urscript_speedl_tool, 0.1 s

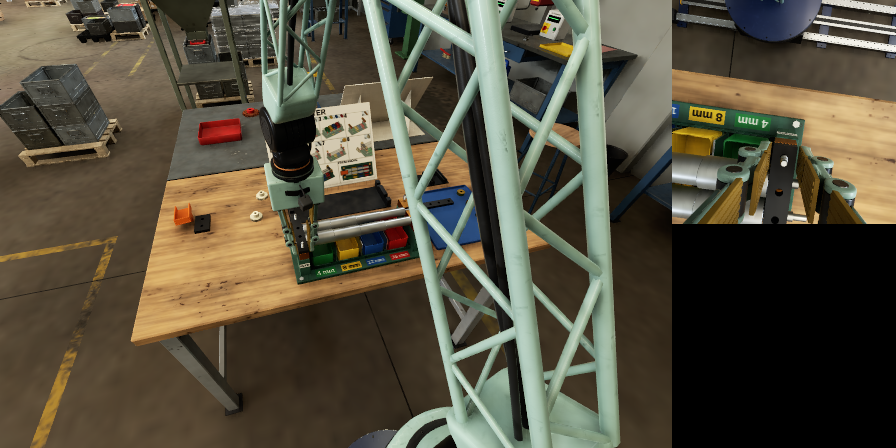R -92 601 529, 0 100 0, -96 0 -27, 33. Base. Head -15 45. Camera 738, 0 71 71, 100 0 0

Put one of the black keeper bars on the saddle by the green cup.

speedl(in_tool([0.000, 0.000, 0.000, 0.00, 0.00, 0.00]), a=5)
rq_move(199)
set_base([0.000, 0.000, 0.00])
set_head([0.00, 0.00])
